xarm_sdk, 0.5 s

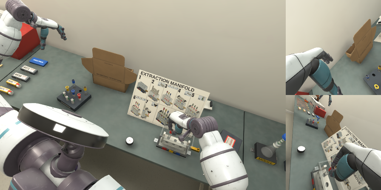R 621 -182 169, 3 5 -100, 46 89 6, 1, tips 22 42 153, 24 72 155, 9 56 79. L 547 638 321, 0 0 -100, -100 0 0, 119, tips 21 14 152, 30 -130 154, 6 -130 154. Camera 39 -313 1063, 56 33 -76, 61 -78 11
right.set_servo_cartesian([621.1, -181.9, 169.4, 176.6, 0.4, 152.8])
right.set_gripper_position(8)
right.move_thumb(21.6, 42.4, 153.0)
right.move_index(24.5, 71.8, 154.7)
right.move_middle(8.9, 56.1, 78.8)
left.set_servo_cartesian([547.3, 638.1, 321.2, 180.0, 0.0, -90.0])
left.set_gripper_position(850)
left.move_thumb(21.4, 13.5, 151.9)
left.move_index(29.9, -129.6, 153.6)
left.move_middle(5.8, -130.1, 154.5)

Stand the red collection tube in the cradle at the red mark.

right.set_servo_cartesian([621.6, -181.0, 149.0, 176.6, 0.5, 152.9])
right.set_gripper_position(0)
right.move_thumb(25.6, 60.3, 147.1)
right.move_index(26.7, 55.4, 148.9)
right.move_middle(8.9, 56.2, 78.9)
left.set_servo_cartesian([547.3, 638.0, 321.0, 180.0, 0.0, -90.0])
